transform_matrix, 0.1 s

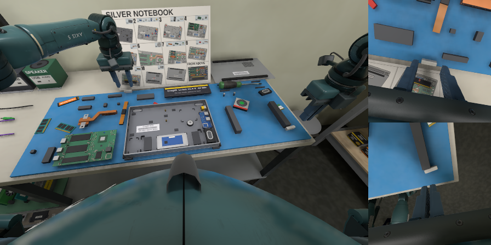R 401 -372 100, 1 0 -100, 14 -99 0, 4. L 612 244 61, 0 0 -100, -10 99 0, 41. Base. Head 0 52. Camera 105 0 441, 62 0 -78, 0 -100 0
right matrix: 0.990 0.140 0.008 0.401 0.140 -0.990 -0.003 -0.372 0.007 0.004 -1.000 0.100; gripper: 0.004
left matrix: -0.995 -0.100 -0.003 0.612 -0.100 0.995 -0.005 0.244 0.003 -0.004 -1.000 0.061; gripper: 0.041
base: 0.000 0.000 0.000
head: -0.002 0.899

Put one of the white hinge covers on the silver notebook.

right gripper: 0.007
left matrix: -0.995 -0.104 0.001 0.615 -0.104 0.995 -0.004 0.242 0.000 -0.004 -1.000 0.058
